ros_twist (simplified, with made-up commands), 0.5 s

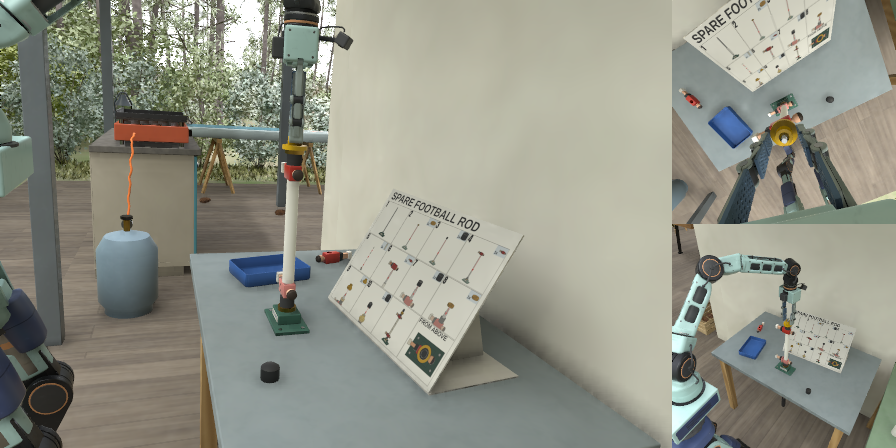R 592 -141 396, 0 0 -100, -25 -97 0, 44. Base. Camera 312 -1081 453, 36 90 -23, 93 -35 7

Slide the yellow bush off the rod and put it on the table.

twist: {linear: {x: -0.001, y: 0.000, z: 0.010}, angular: {x: 0.00, y: 0.00, z: 0.00}}
gripper: {position: 0.016}
cmd_vel: {linear: {x: 0.000, y: 0.000}, angular: {z: 0.000}}
